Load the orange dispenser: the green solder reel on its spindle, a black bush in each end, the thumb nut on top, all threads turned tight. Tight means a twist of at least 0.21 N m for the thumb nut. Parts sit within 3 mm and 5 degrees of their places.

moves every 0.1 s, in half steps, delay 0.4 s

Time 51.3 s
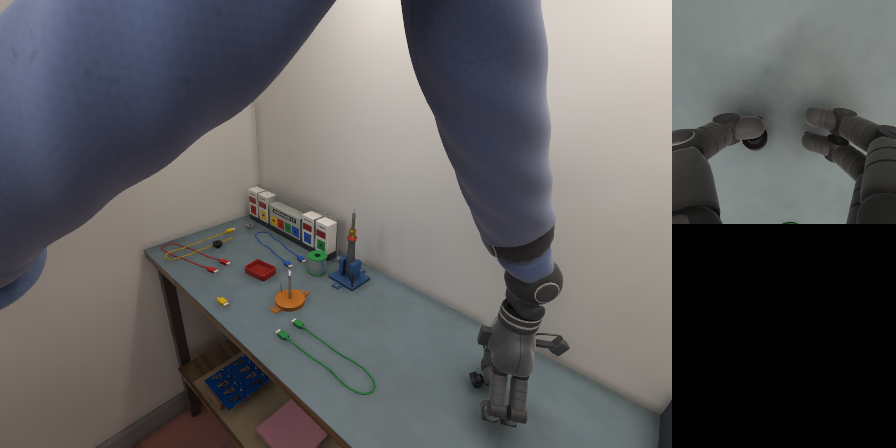C526 R576639358500600500476500403040t500468659i515530660m485531660e507474309

R486472508e494492505
R488470524e497496512
R489476539e503504520
R495484539e507508522
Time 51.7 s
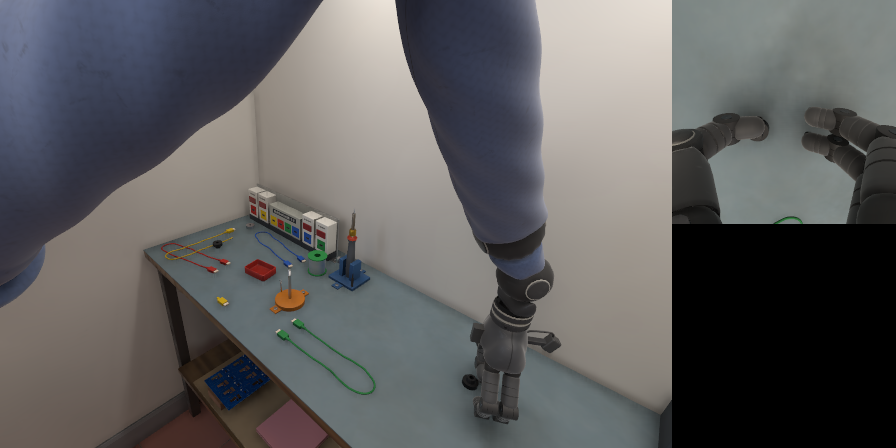C526 R573638359500600500476500403040t500468659i515530660m485531660e505472309

R496490531e508510519
R497494515e508510514
Re507510509
R497496500
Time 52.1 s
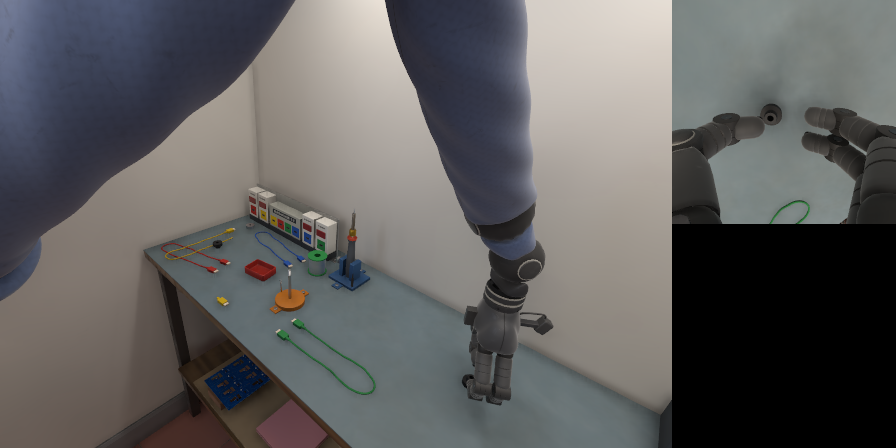C526 R572633365500600500476500403040t500468659i515530660m485531660e504470311

hold
R497500500
R497514500t500502499i500498499m500498499
R497530500t500500499i500500501m500500501
R498540501t500502500i500499500m500499500
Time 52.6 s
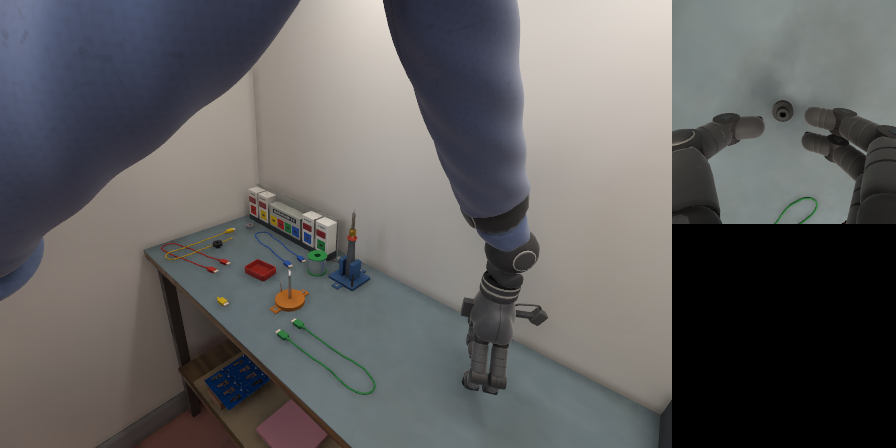C526 R571633367500600500476500403040t500468659i515530660m485531660e503470312

R500540500502502499500t500500501
R497534500
R497524500
R497512500
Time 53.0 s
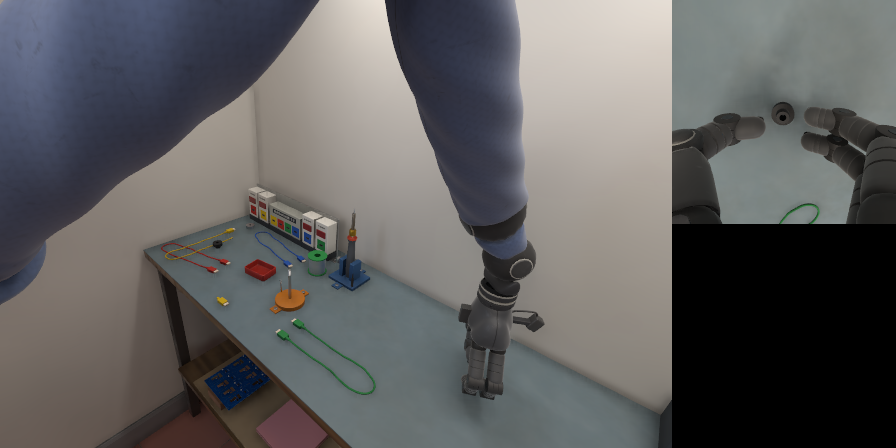C526 R571639368500600500476500403039t500469658i515530660m485530660e506474314

hold
Rm500500501
hold
Rt500504500i500497501m500497501
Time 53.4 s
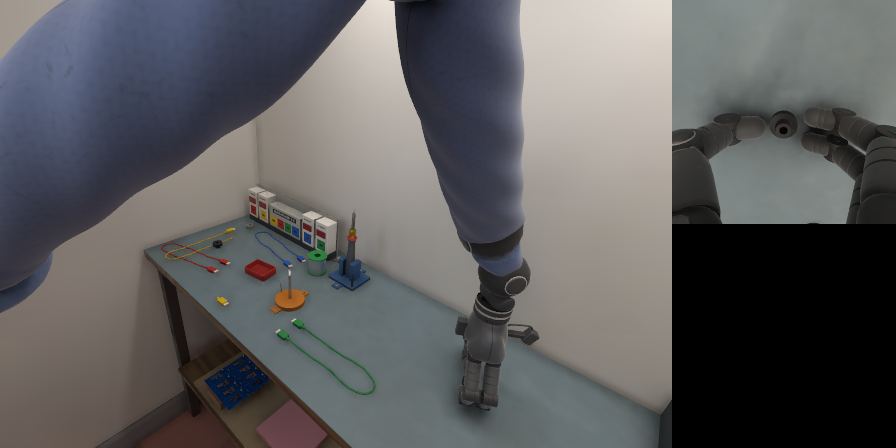C526 R571644368500600500476500403038t500469659i515529659m485530659e508477314

R498502501t500505500i500496501m500496501
Ri500496501
R497500500t500503500i500495501m500496501
R497500500t500502500i500495500m500496500
Rt500502500i500495500m500496500
Rt500503500i500495500m500496500
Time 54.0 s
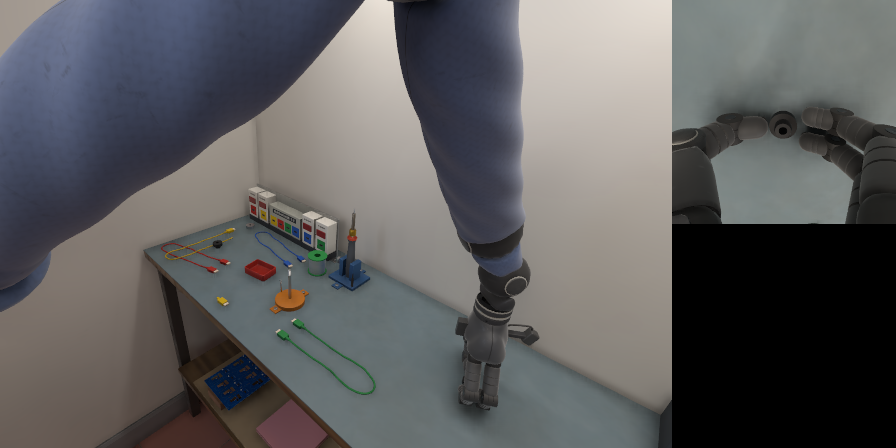C526 R571644367500600500475500403031t500473658i515526660m485527659e509477314

Rt500503500i500496500m500496500
Rt500504501i500496501m500496501
Rt500498500i500501500m500496501
Rt500498500m500496501
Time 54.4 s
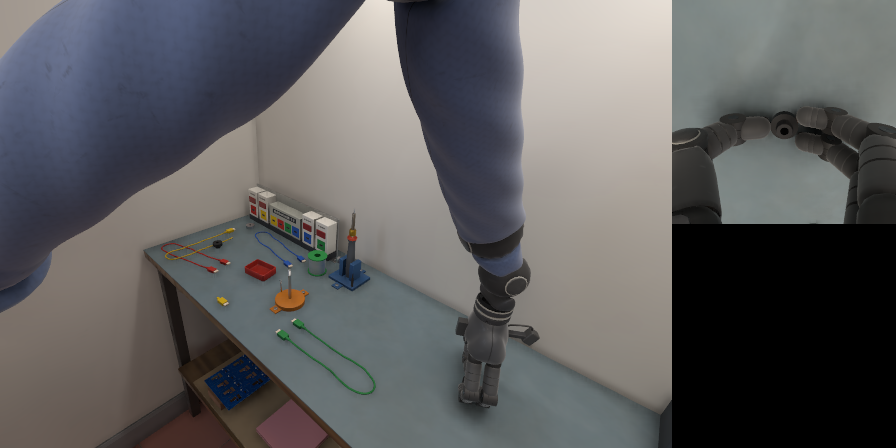C526 R571644367500600500476500403024t500475658i515521660m485522659e508477314

R497500500t500501499i500499499m500500499
Rt500504498i500497499m500500499
hold
Rt500503499
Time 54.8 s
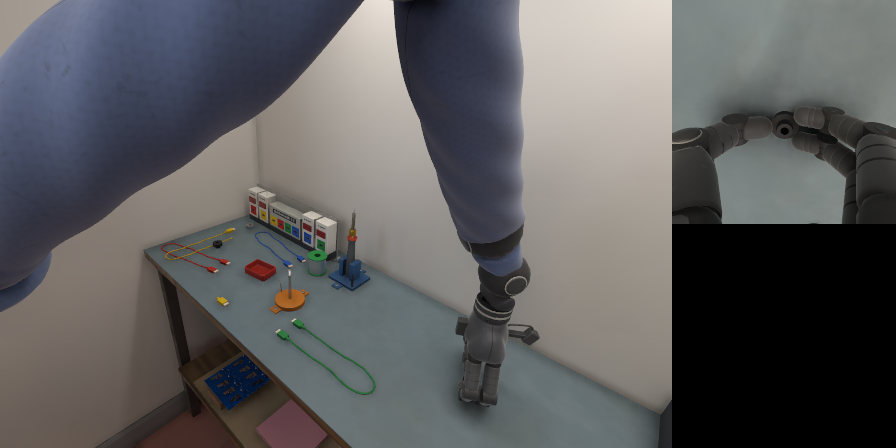C526 R571644367500600500475500403022t500475659i515520660m485519660e508477314

Rm500499500
R497500500
hold
hold
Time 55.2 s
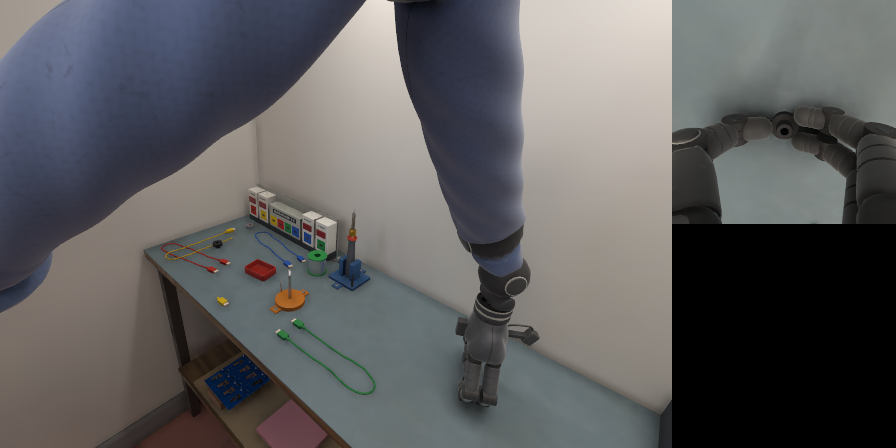C526 R571644367500600500476500403021t500476658i515519659m485519659e508477314

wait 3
R496478501
R489454506503498498500
R467434516506498488500
R441428528510498477500
R415430543517496469500
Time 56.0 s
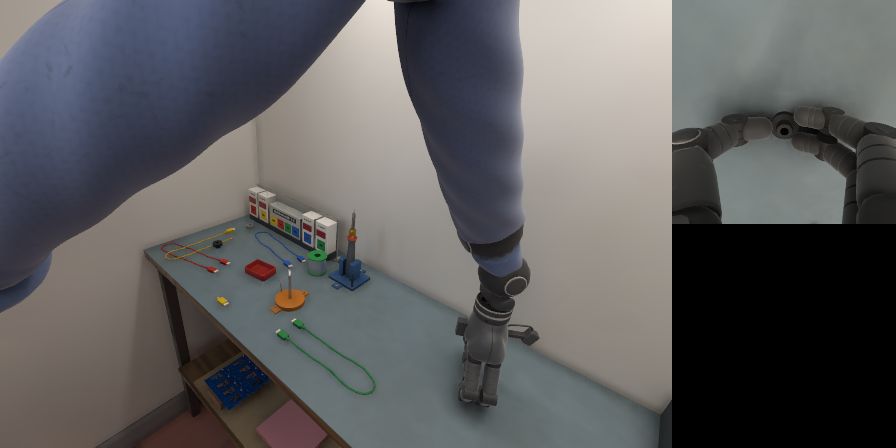C526 R571643368500600500476500403021t500476658i515519660m485519659e508476314

R401440552519496465500
R393450555518496468500
R391458559518494474500
R391466562515494481500
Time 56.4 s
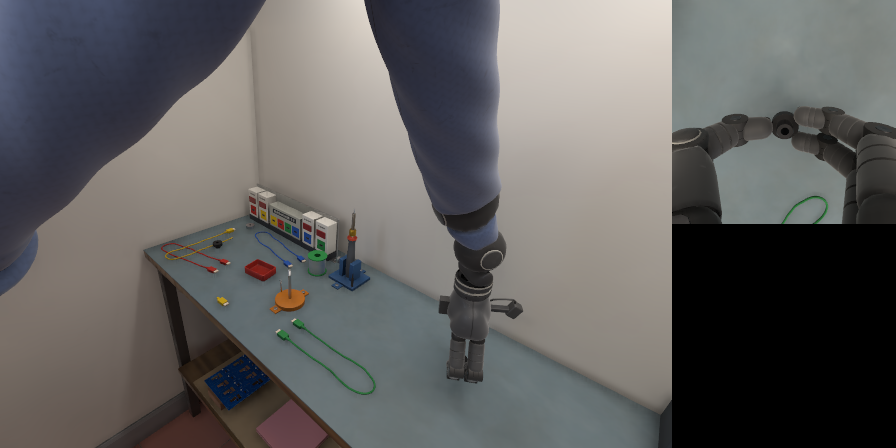C526 R560629374515599508479511403021t500477658i515519660m485519660e497463306

R390474560512494486500
R390484560508494494500
R388492561507492502500e519516515
R388496561503492508500e565558483
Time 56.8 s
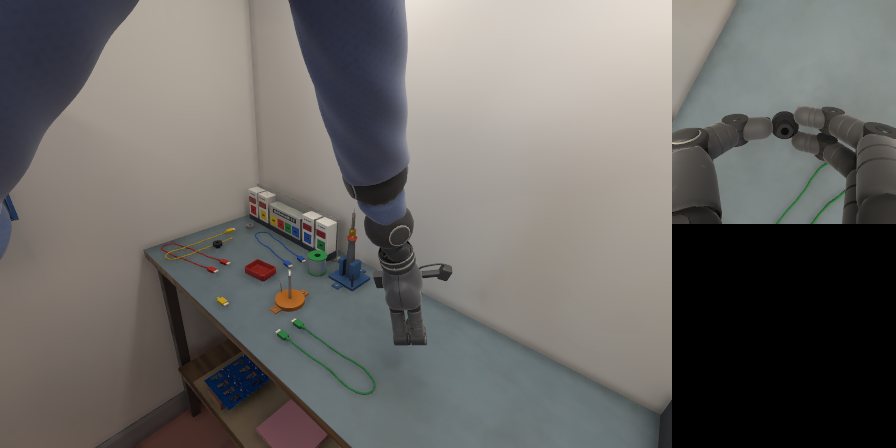C526 R538620387535592521486527405021t500477658i515519660m485519660e487453304

R391494562499494511500e598596472
R394490562492494516500e608616492
R394488562486494521500e592608527
R393484565480494526500e555570568
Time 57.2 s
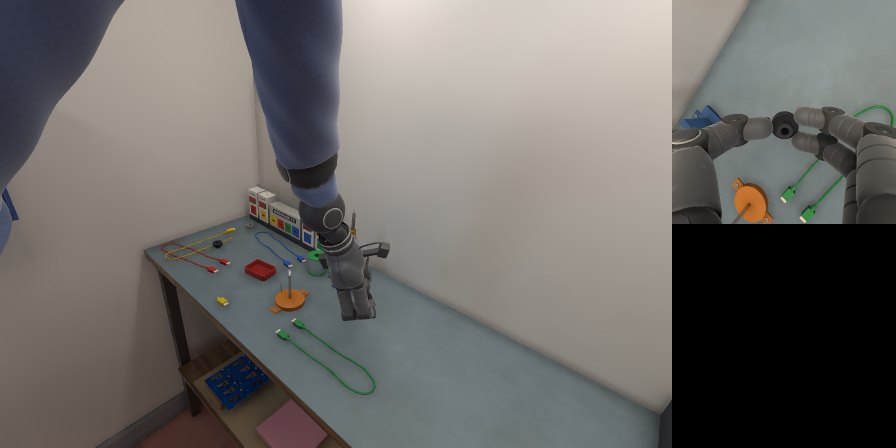C526 R514618400535590526491531405021t500477658i515519660m485519660e490456306

R393482565474496528500e524538600
R403482560472496529500
R418488551475496527500
R445500533482496522500
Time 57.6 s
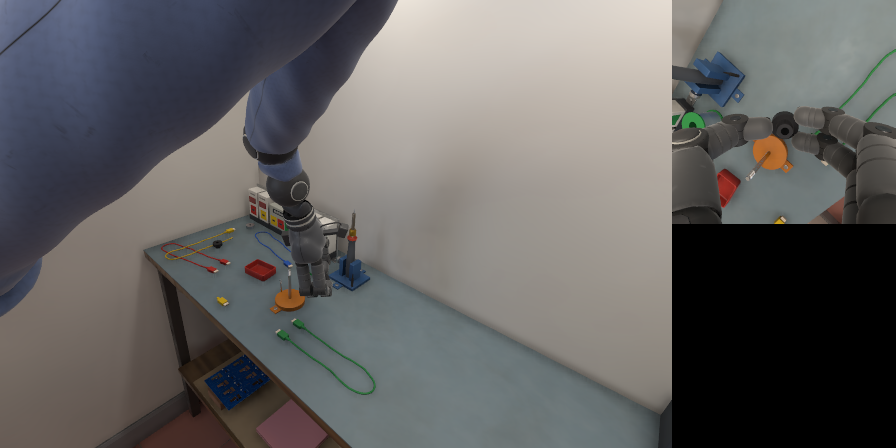C526 R492615413520596519492521403021t500477658i515519660m485519660e507475310

R468512517488498514500t500502500i500496498m500498499
R486510505
hold
hold
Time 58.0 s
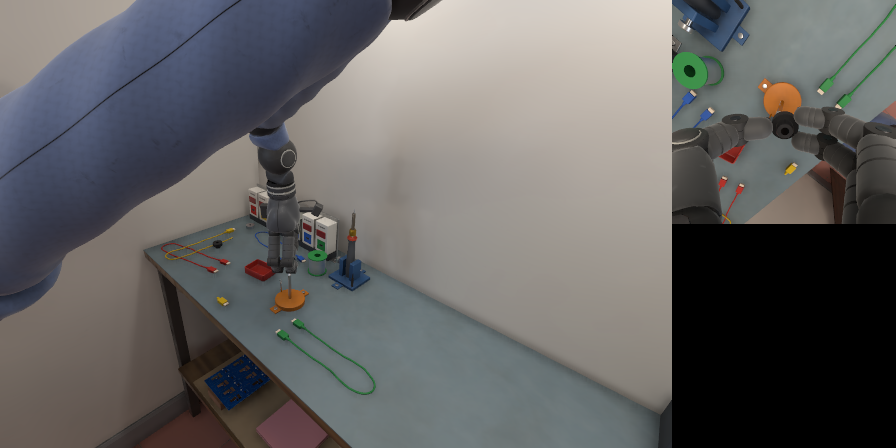C526 R474613424503600502492502400021t500477658i515519660m485519660e509480329

R498496497
Ri500497499m500499500
hold
hold
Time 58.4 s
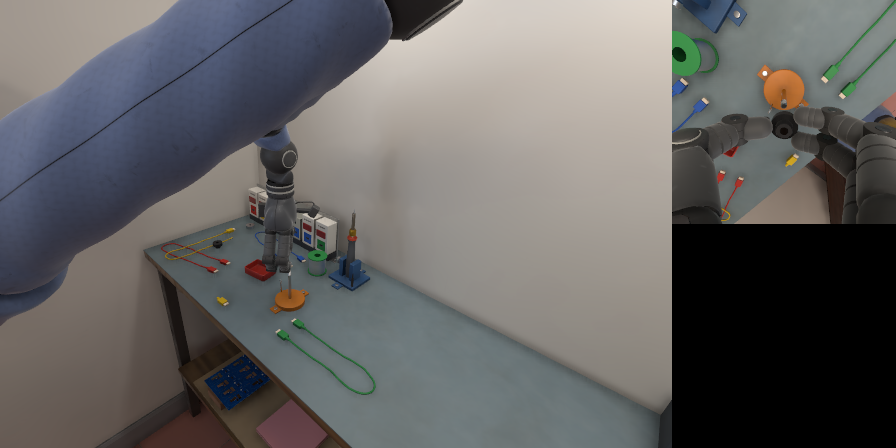C526 R472615425500600500492500400021t500476659i515519660m485519659e509481332

R500498497
hold
hold
hold
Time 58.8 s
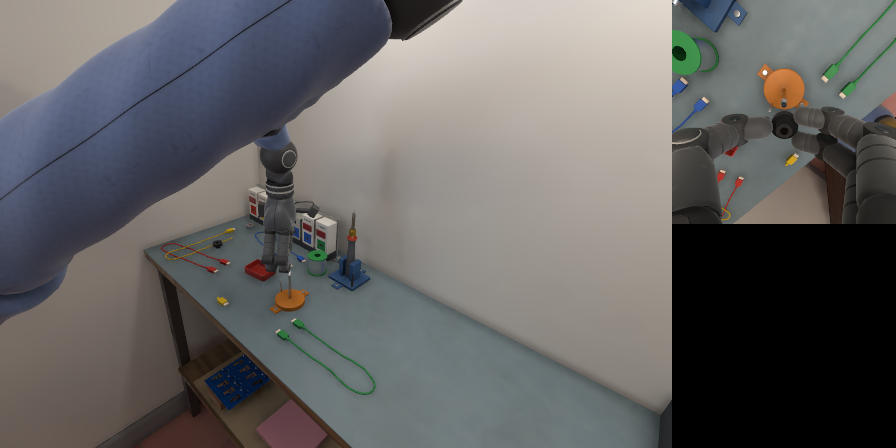C526 R472615425500600500492500400021t500476659i515519660m485519660e509481332

R500498497
R505500496
R509500498
R509500498
R509502498
R510502497
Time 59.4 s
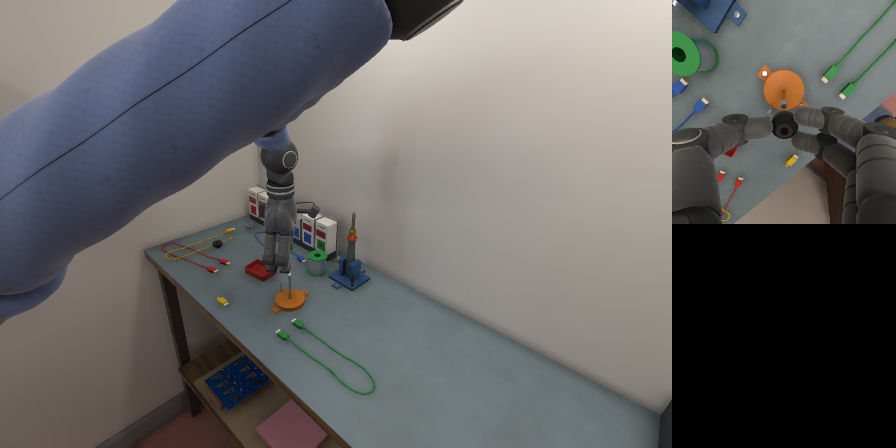C526 R473616425500600500492500400021t500476659i515519660m485519660e510481332

R510502497
R509502498
R506502498
R502504499
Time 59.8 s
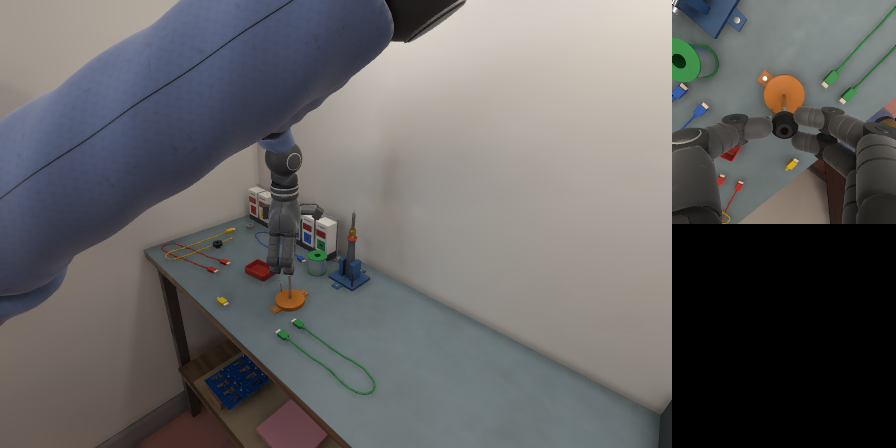C526 R475617425500600500492500400021t500476659i515519660m485519660e510482331

R496506498
R494508499
R494508499
R496508498
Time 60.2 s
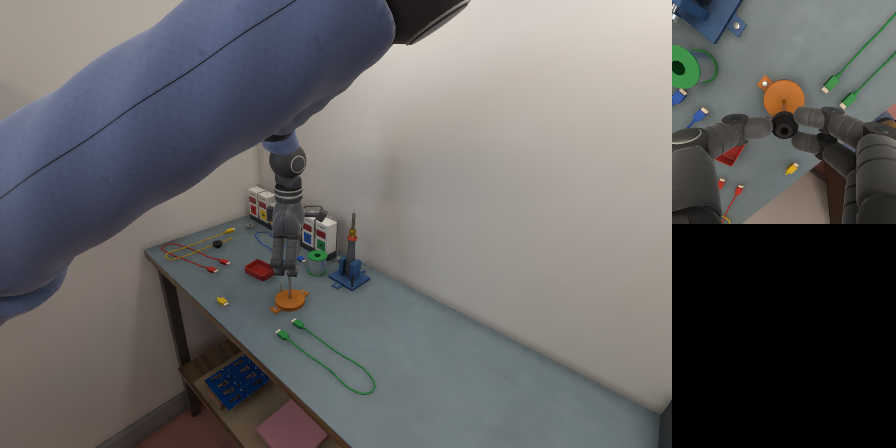C526 R477618425500600500492500400021t500476659i515519660m485519660e510482331

R498508497
R498506497
R498506497
hold
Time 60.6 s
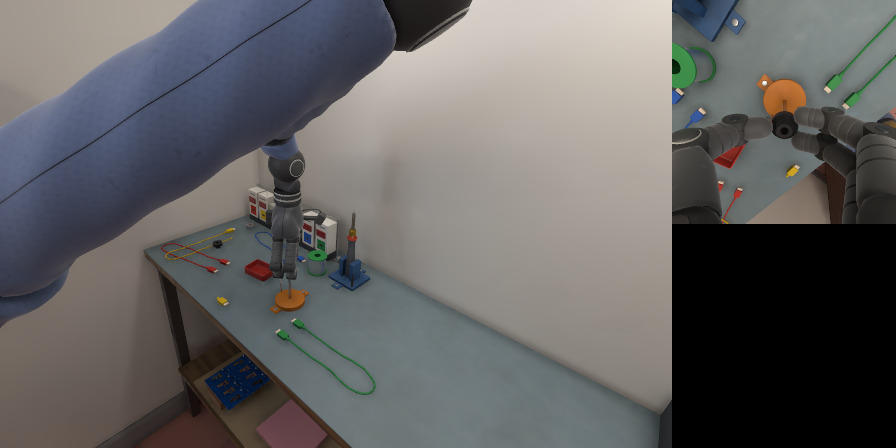C526 R476620425500600500492500400021t500476659i515519660m485519660e511484333

R499500498
hold
hold
R499498496
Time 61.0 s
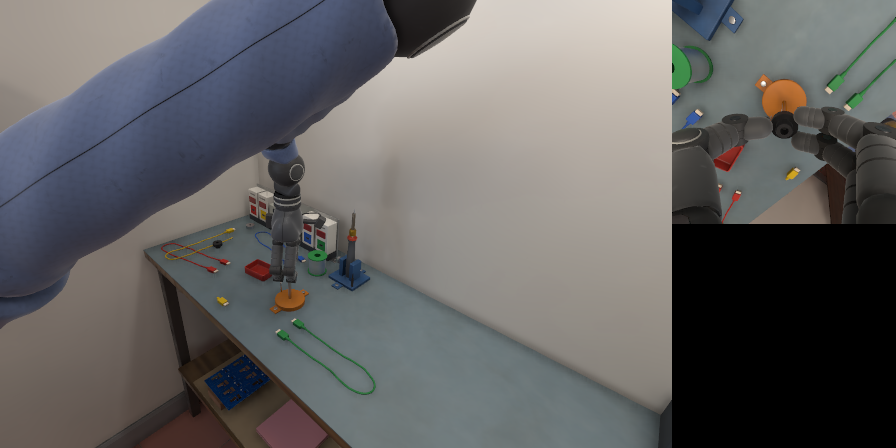C526 R476622425500600500492500400021t500476659i515519660m485519660e511485333

R499500496t500503499m500498499
R499504498i500496498
R499510498
R498522497
R498534497
